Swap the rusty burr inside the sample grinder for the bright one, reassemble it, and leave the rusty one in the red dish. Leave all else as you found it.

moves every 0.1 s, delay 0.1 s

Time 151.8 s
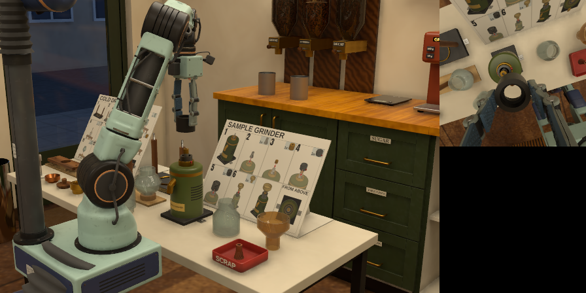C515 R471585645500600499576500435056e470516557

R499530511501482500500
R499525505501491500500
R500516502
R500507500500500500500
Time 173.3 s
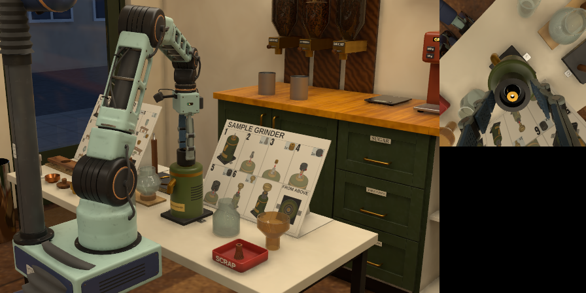C515 R471610648500600500447500585067e454514566

R500500500500446501500
R500500500500447500500
R500500500500447500500e512502498
R500501500500446500500
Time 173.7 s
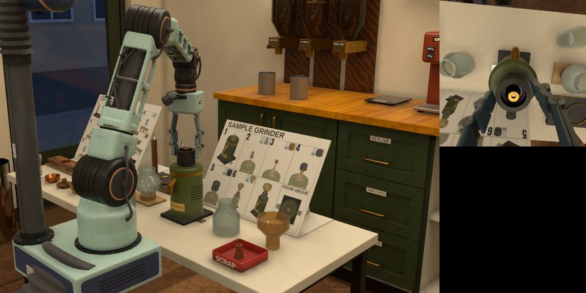C515 R471610649500600500402500519067e458515565

R501501500500448500500
R499500500500448500500
R500500500500446500500
R500500500500448500500
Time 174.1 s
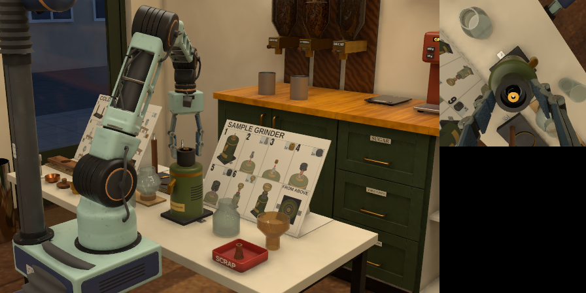C515 R471610648500600500418500442067e462516564

R500500500500457500500
R500500500500467500500
R500500500500482500500
hold
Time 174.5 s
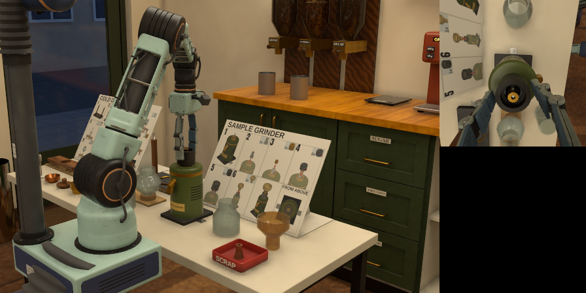C515 R471610648500600500464500407067e465517564

hold
R500500500500501500482
hold
hold
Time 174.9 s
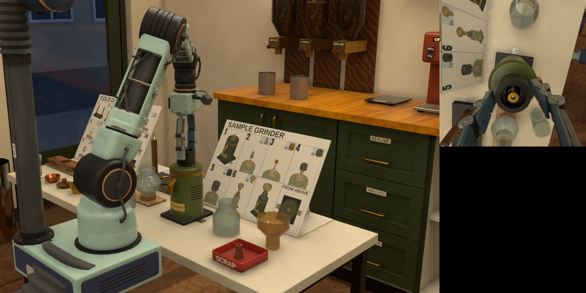C515 R471610648500600500465500406059e465517564

hold
hold
hold
hold
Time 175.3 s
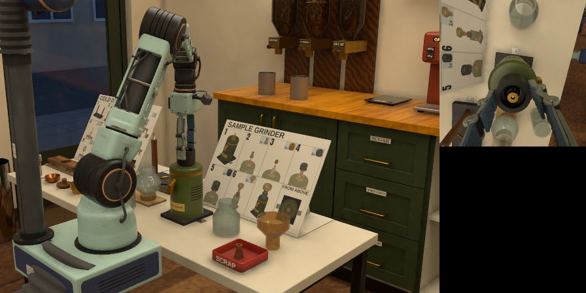C515 R471610648500600500465500406056e465517564

hold
R500500500500512500500
R500500500500527500500
R500500501500540500500
R500500501500548500500
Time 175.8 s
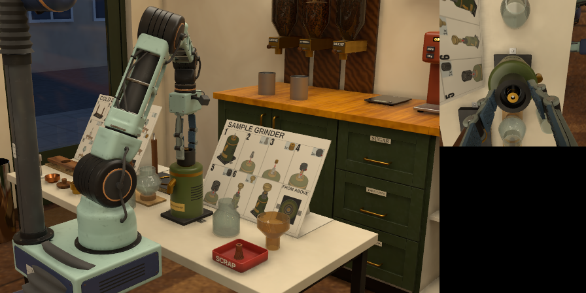C515 R471610648500600500441500419056e462516564

R500500501500552500500
R500500501500553500500
R500500501500554500500
R501500501500553500500
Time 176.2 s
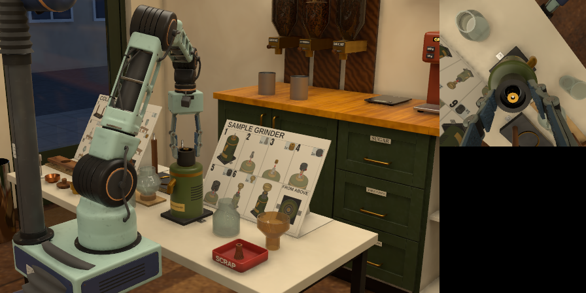C515 R471610648500600500401500485056e458515565

R501500501500553500500
R501500501500554500500
R501500501500553500500
R501500501500553500500
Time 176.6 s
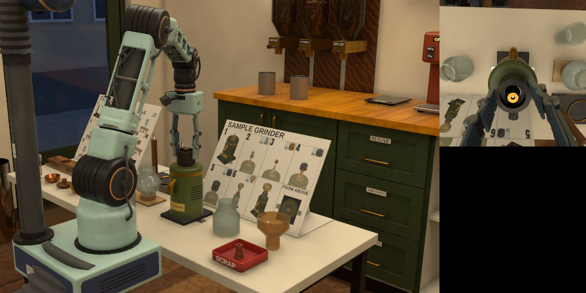C515 R471611648500600500421500561056e454514566

R501500501500554500500
R501500501500554500500
R502500501500554500500
R502500501499553500500e497500502
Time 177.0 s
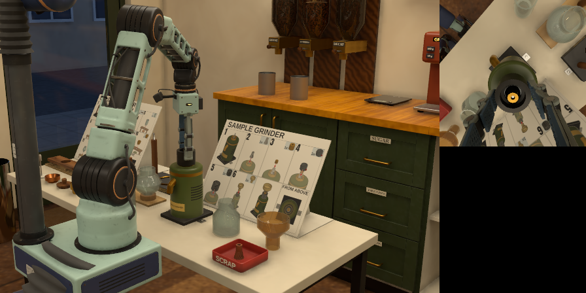C515 R471611648500600500491500600056e450514567

R502500500499553500500
R502500500499552500500
R502500500499546500500
R501500500499540500500
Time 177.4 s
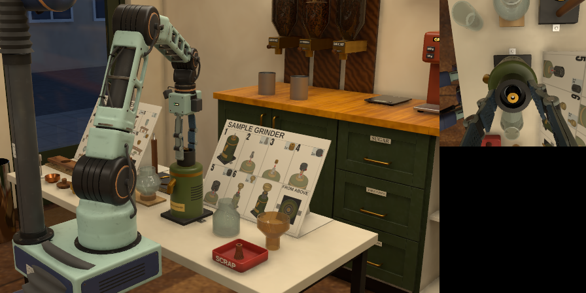C515 R471611648500600501564500577056e448513567

R501500500499531500500
R501500500499523500500
R501500500499518500500
R501500500499515501500
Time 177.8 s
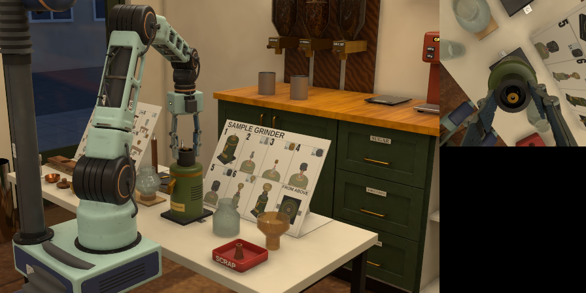C515 R471611648500600500590500543056e447514568

R501500500500514501500
R501500500500513501500
R501500500500513501500
R501500500500514501500
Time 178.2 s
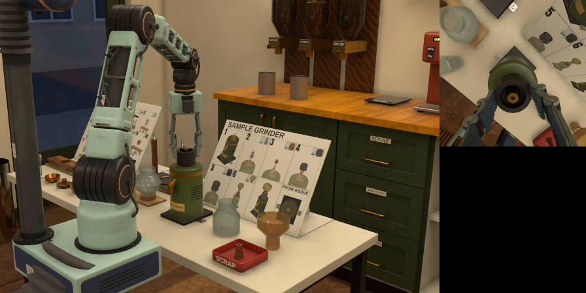C515 R471611649500600500597500524056e446514568

R500500500500497500500
hold
hold
hold
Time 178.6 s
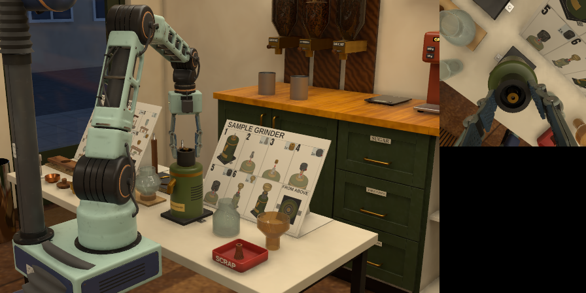C515 R471611649500600500597500523056e446514568

hold
R500500500500499500521
hold
hold
R500500500500499500500
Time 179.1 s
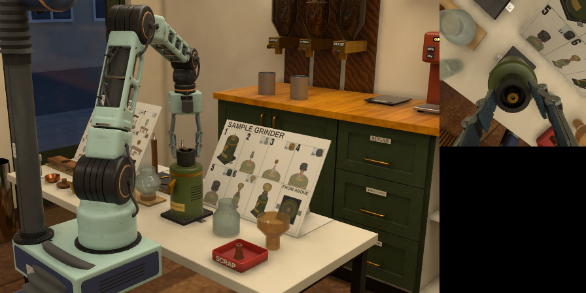C515 R471611649500600500597500523070e446514568

hold
hold
R500498500
R500491500500499500500
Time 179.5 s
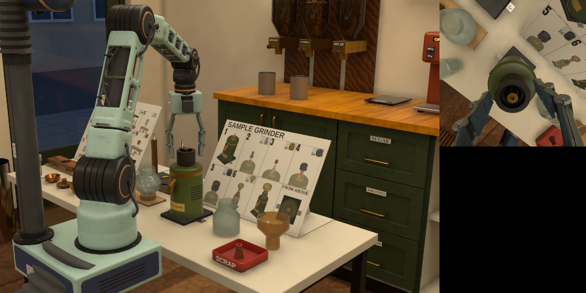C515 R471610649500600500597500524077e446513568

R500481499500496500503
R501472498500488500500
R506469493500479500509
R516477482500470500500
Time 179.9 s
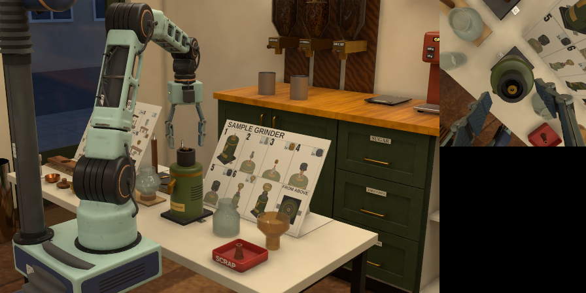C515 R472600647501600501591499541086e446512565

R525489472500463500511
R531501465499458500500
R534510463499455500512
R534515463500454500500
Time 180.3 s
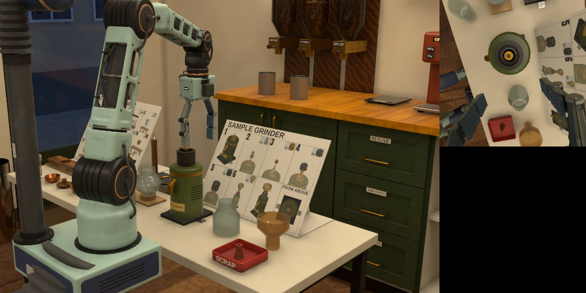C515 R485599633500600500551499586103e448509555

R533518462500453499511
R532519464501454495500
R533521465502455491500
R533521465502457488500
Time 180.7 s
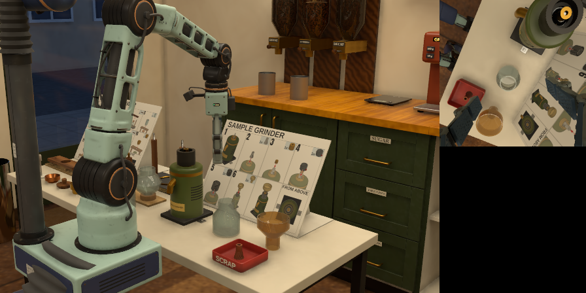C515 R499608617506600504483497598114e447507547

R532522465503463486500
R532523466504477485500
R532523466506491485500
R532524467507497486500
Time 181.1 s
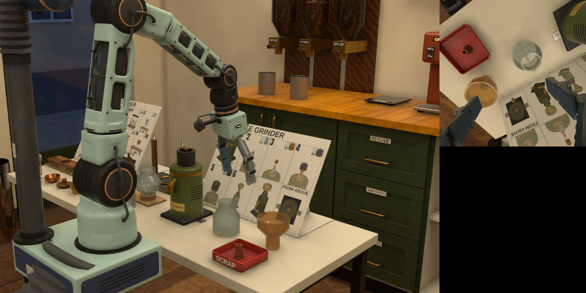C515 R514618602523596516447499585114e443505539

R531524468507500487500
R527523473506501490500
R522519479504501493500
R516514486
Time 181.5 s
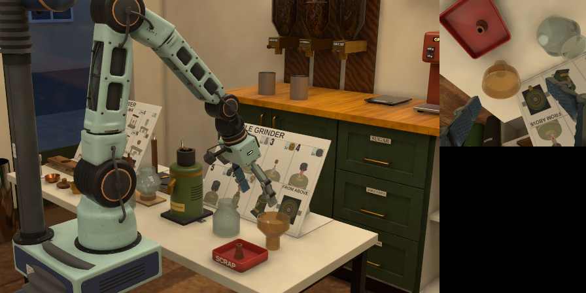C515 R525628590537590524447499585114e445505538

R509510493500500498500
R504505497500500499500
hold
hold
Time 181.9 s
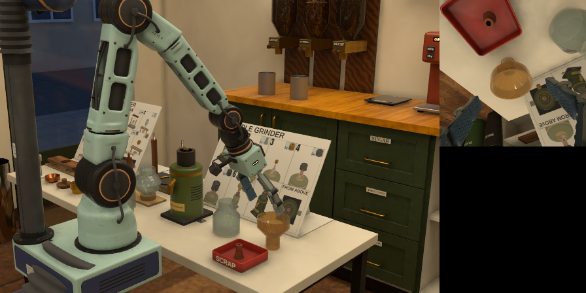C515 R528630588538589525447500585114e448506539

R503507502
R506515504
R510523506
R511526506
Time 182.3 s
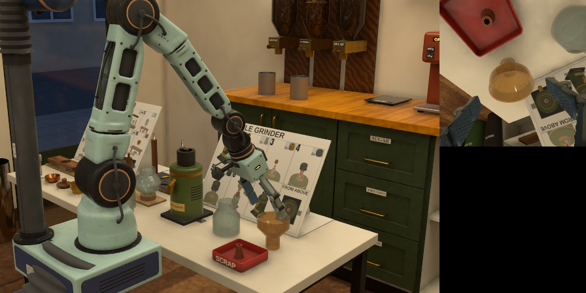C515 R530636590538589524447500585114e454507543

R509523505
R506515503
R503507501
hold
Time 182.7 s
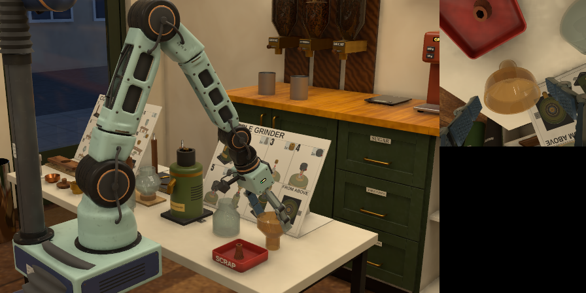C515 R533644591538589524447500585114e462510547

hold
R499500500500501500460
hold
R500500500500500500500
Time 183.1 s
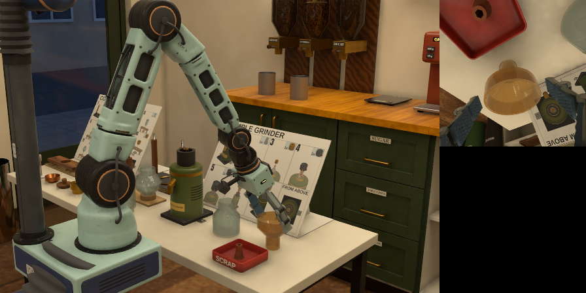C515 R533644591538589524448500585105e462510547

hold
hold
hold
hold
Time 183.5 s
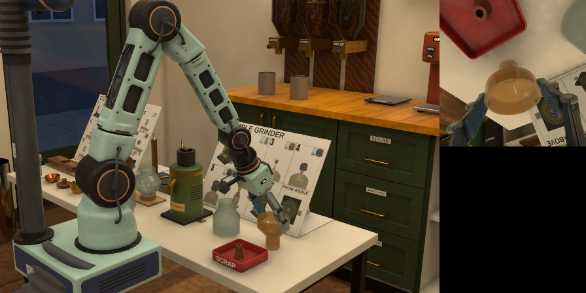C515 R533644591538589524447500585088e462510547

hold
hold
hold
R499492501
R497482503
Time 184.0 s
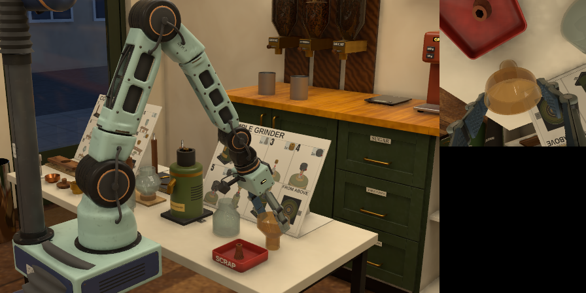C515 R533642591538589524447500585088e461510547

R490471509499498499500
R482464516498495499500
R476461522497493498500
R472461525496491498500
